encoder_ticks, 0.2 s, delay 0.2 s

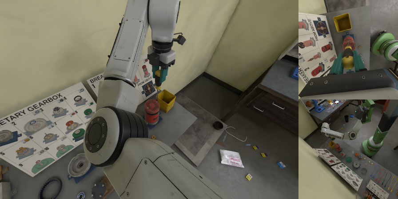R joints -47 72 58 78 -64 -116 -148, 874 107 344, 0 0 -100, -79 -62 0, 31. Torso joints 586. Base. Head -6 52. Camera 517 187 650, 61 -6 -79, -10 -99 0
1514,2870,2711,2938,1323,734,363,31,586,0,0,2048,1980,2640

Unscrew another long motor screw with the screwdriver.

1469,2995,2888,2927,1142,863,810,21,586,0,0,2048,1980,2640
